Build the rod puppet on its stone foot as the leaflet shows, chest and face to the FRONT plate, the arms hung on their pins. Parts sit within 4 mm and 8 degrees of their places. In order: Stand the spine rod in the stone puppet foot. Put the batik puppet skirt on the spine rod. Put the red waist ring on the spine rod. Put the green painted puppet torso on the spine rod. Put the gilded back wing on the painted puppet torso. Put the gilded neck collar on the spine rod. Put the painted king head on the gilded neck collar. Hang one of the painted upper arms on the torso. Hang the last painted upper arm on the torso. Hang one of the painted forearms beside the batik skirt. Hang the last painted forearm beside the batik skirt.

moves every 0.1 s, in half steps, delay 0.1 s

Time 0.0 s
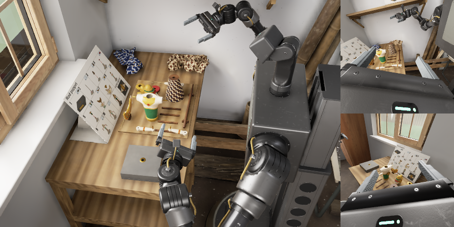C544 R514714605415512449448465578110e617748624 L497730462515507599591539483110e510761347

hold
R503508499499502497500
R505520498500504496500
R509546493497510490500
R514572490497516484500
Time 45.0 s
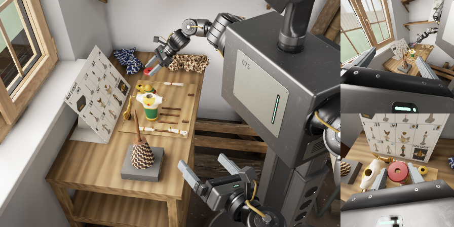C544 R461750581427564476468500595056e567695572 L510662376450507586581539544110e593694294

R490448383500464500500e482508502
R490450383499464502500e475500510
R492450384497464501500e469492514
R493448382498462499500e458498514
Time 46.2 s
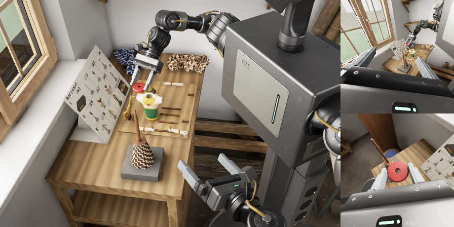C544 R457720513461564434414499550056e540690580 L510662376450507586581539544110e593694294

R494448389497464501500
R495452392497466501500
R494468406500470500500
R494488423500476500500
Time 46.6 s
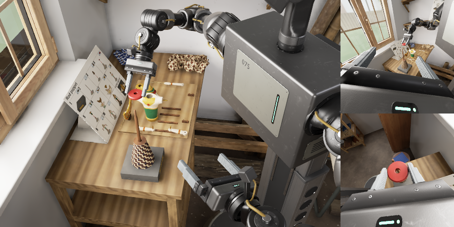C544 R457710488480564426403499526056e512678581 L510662376450507586581539544110e593694294

R497512452498484499500
R497528473497490501500
R499530491
R499522497
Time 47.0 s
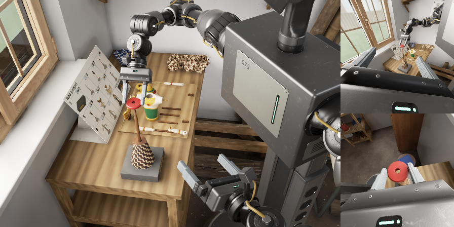C544 R456712480488564424401500515056e505674580 L510662375450507586581539544110e593694294

R498512499
R498504499
hold
hold
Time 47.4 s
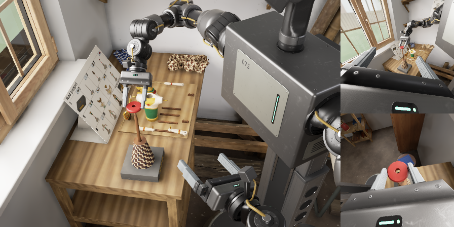C544 R456715479488564424401499515056e505674579 L510662376450507586581539544110e593694294

hold
hold
R500502500501500498500
R500506500e496492500
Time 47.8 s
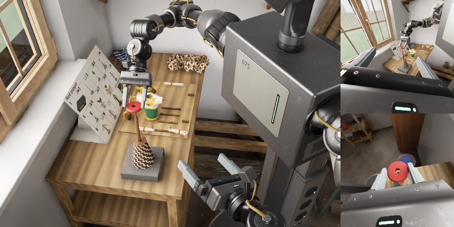C544 R456715479488564424401499515056e505674579 L510662376450507586581539544110e593694294

R500508500e497492501
R499514502
R499520502
R502534501
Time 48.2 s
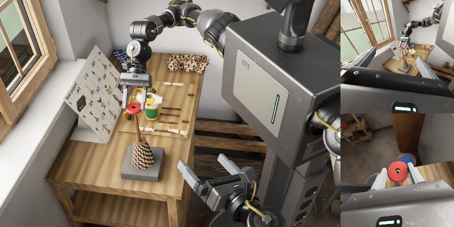C544 R456717479488564424401500515056e504673579 L510662375450507586581539544110e593694294

R502546501
R500562500
R500574500
R500580500
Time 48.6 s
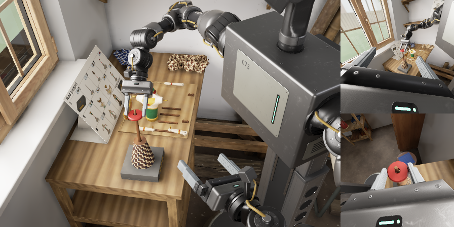C544 R456727479488564424401500515056e505677579 L510662376450507586581539544110e593694294

R502582501
R502584501
R500584500
R499580502
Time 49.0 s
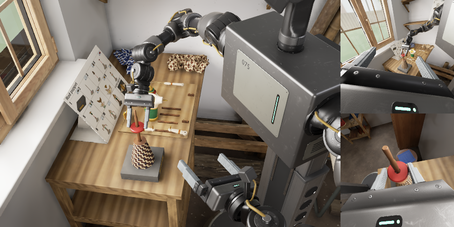C544 R456743479488564424401500515056e507685576 L510662376450507586581539544110e593694294

R499572502
R502558501502500501500
R502542501
R500526500
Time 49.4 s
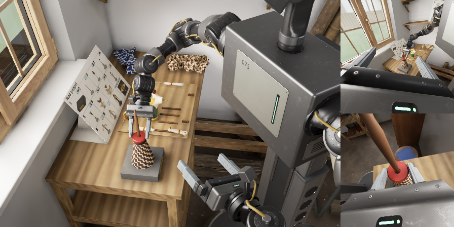C544 R456757479488564424401500515056e509694572 L510662376450507586581539544110e593694294

R500514500
hold
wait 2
R500500500500500500520
hold
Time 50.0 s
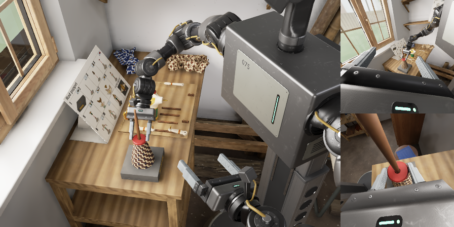C544 R456759479488564424401499515056e509696571 L510662376450507586581539544110e593694294

hold
hold
hold
hold
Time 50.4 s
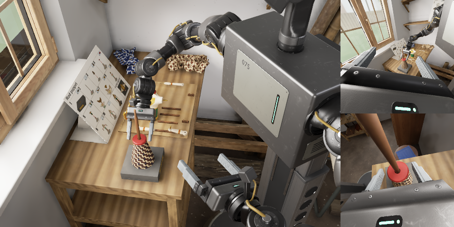C544 R456760479488564424401499515076e509696571 L510662376450507586581539544110e593694294

R500496504
R501490513
R505478525
R509466540
R508464541
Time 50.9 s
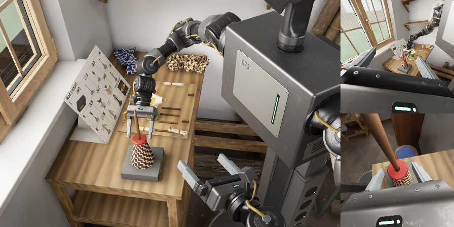C544 R456758482488564424401499515076e510693573 L510662376450507586581539544110e593694294

R506470534
R504482518
R501492509
hold
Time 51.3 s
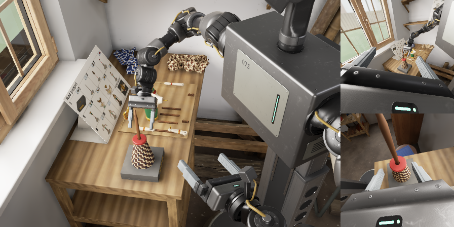C544 R458751489488564424401499515076e512684578 L510662376450507586581539544110e593694294

hold
hold
R502496505500500500504
R503488514
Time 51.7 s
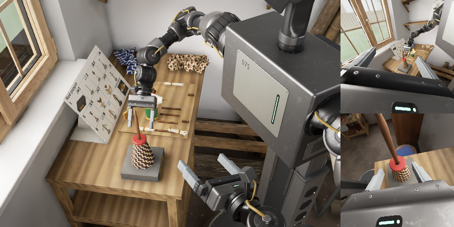C544 R458751489488564424401499515076e512684578 L510662376450507586581539544110e593694294

R505476527
R508464541500502500500
R508456558499508497500
R510454570499516497500e577498516
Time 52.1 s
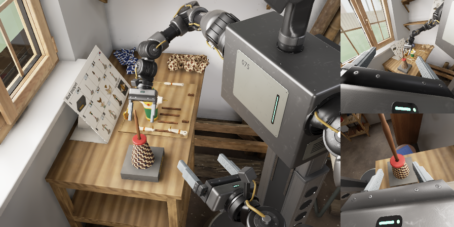C544 R459746495487564424401499516080e515680581 L510662375450507586581539544110e593694294

R507460584496532494500e610538502
R508470595495550490500e636572484
R509482603497568486500e640582467
R510494604498580482500e632578455
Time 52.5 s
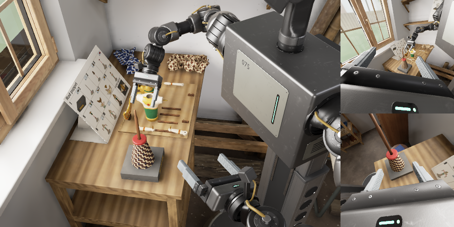C544 R460739513472564428409505540080e534684582 L510662376450507586581539544110e593694294

R511504598501584481500e612562452
R512514590505582481500e587556449
R514524582509580482500e571544454
R517534575511578483500
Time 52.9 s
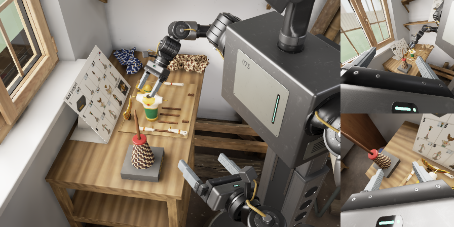C544 R462740532446570453444513582080e557697574 L511662376450507586581539544110e593694294

R522546568513574483500
R526556561514572484500
R525564552516566487500
R522570544515560488500
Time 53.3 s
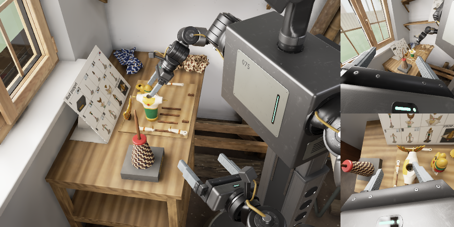C544 R466749545439579488492509599080e567703567 L510662376450507586581539544110e593694294

R513570533514548490500
R504562523509534493500
R496544511506518496500
R493528506
